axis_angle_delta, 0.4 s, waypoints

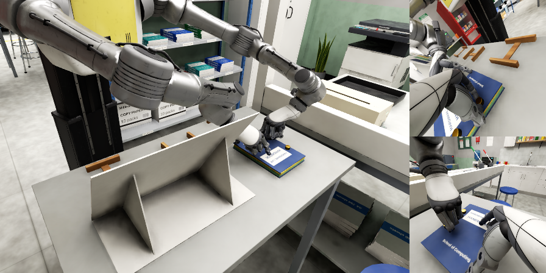R 567 207 38, -1 53 -85, 100 -3 -3, 73, tips 9 -11 132, 17 110 135, 7 47 81, -11 43 72. L 594 306 27, -2 -4 -100, 62 78 -4, 4, tips 17 -36 121, 18 -65 124, 7 -47 74, -11 -43 66. Base. Camera 832 -529 565, -45 70 -55, 82 57 4

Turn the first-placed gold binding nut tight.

right position: -0.3 0.0 -1.2; rotation: -0.59 0.30 0.75 0.6; gripper: 5.8; thumb: 0.1 0.5 0.1; index: -0.3 -1.3 0.2; middle: 0.0 0.0 0.0; ring: 0.1 0.0 0.0
left position: 0.1 0.3 -0.1; rotation: 0.08 0.09 0.99 7.2; gripper: 0.6; thumb: 0.0 0.2 0.0; index: 0.0 0.0 -0.1; middle: 0.0 0.0 0.2; ring: 0.0 0.0 0.1
base: 0.0 0.0 0.0
